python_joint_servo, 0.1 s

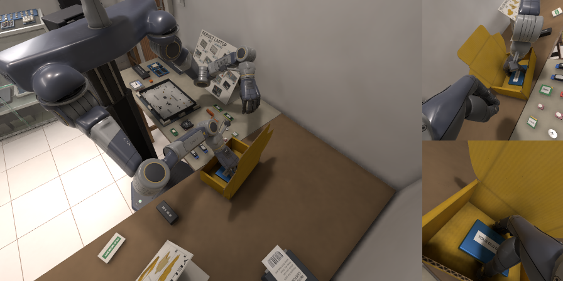R joints 2 62 -100 80 26 -81 100, 477 52 17, 0 0 -100, 99 -15 0, 94, tips 15 -7 124, 21 102 125, 4 102 125, -12 102 122, -28 99 105. L joints 70 40 -52 105 74 -95 -41, 437 257 185, 8 -11 -99, -59 80 -14, 0, tips 14 -40 124, 21 -49 125, 4 -49 125, -12 -51 122, -28 -53 109. Torso joints 602. Base. Camera 648 -389 805, -32 53 -78, 87 50 -2
right.servo_j([0.041, 1.088, -1.750, 1.403, 0.454, -1.406, 1.745])
right.gripper.move(0.094)
right.move_thumb(0.015, -0.007, 0.124)
right.move_index(0.021, 0.102, 0.125)
right.move_middle(0.004, 0.102, 0.125)
right.move_ring(-0.012, 0.102, 0.122)
right.move_little(-0.028, 0.099, 0.105)
left.servo_j([1.215, 0.705, -0.899, 1.839, 1.287, -1.650, -0.715])
left.gripper.move(0.000)
left.move_thumb(0.014, -0.040, 0.124)
left.move_index(0.021, -0.049, 0.125)
left.move_middle(0.004, -0.049, 0.125)
left.move_ring(-0.012, -0.051, 0.122)
left.move_little(-0.028, -0.053, 0.109)
torso.move(0.602)
base.move(0.000, 0.000, 0.000)

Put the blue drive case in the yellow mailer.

right.servo_j([0.042, 1.088, -1.749, 1.401, 0.456, -1.404, 1.743])
right.gripper.move(0.096)
right.move_thumb(0.015, -0.008, 0.124)
right.move_index(0.021, 0.103, 0.126)
right.move_middle(0.004, 0.109, 0.125)
right.move_ring(-0.012, 0.103, 0.121)
right.move_little(-0.028, 0.100, 0.104)
left.move_thumb(0.015, -0.044, 0.123)
left.move_index(0.021, -0.051, 0.125)
left.move_middle(0.004, -0.050, 0.124)
left.move_ring(-0.013, -0.051, 0.122)
